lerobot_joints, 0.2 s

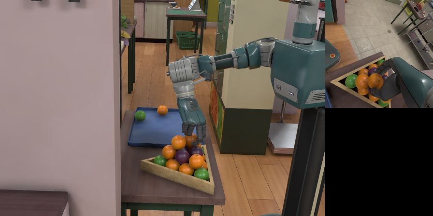R joints 74 21 -69 91 89 -85 -33, 496 63 882, 3 -21 -98, -17 96 -21, 38, tips 15 19 124, 24 72 126, 6 72 125, -10 43 56, -22 42 51. Torso joints 596. Camera 973 1044 1419, -33 -87 -37, -94 34 3
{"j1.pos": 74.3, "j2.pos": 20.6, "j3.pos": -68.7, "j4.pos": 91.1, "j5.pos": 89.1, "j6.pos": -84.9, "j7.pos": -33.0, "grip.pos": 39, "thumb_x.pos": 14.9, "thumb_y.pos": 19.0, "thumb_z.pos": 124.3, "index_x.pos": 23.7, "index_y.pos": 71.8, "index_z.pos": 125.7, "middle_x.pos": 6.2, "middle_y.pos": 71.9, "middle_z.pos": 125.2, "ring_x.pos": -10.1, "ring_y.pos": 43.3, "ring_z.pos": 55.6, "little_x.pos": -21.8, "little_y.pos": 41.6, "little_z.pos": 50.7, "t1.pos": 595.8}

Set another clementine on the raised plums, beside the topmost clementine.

{"j1.pos": 74.3, "j2.pos": 20.6, "j3.pos": -68.7, "j4.pos": 91.1, "j5.pos": 89.1, "j6.pos": -84.9, "j7.pos": -33.0, "grip.pos": 24, "thumb_x.pos": 14.9, "thumb_y.pos": 22.0, "thumb_z.pos": 124.3, "index_x.pos": 23.7, "index_y.pos": 69.8, "index_z.pos": 125.7, "middle_x.pos": 6.2, "middle_y.pos": 70.9, "middle_z.pos": 125.2, "ring_x.pos": -10.2, "ring_y.pos": 43.6, "ring_z.pos": 55.4, "little_x.pos": -21.4, "little_y.pos": 41.6, "little_z.pos": 50.7, "t1.pos": 595.8}
